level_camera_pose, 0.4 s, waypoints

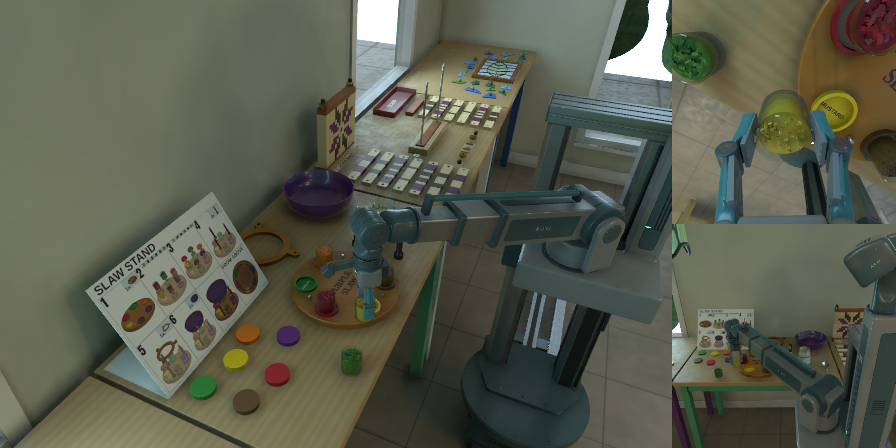R 74 870 897, 0 100 0, -19 0 98, 49. Base. Camera 971, 0 58 82, 100 0 0
R518717474500600500481500598049 B500500500

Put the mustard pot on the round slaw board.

R522720492500600500481500598045
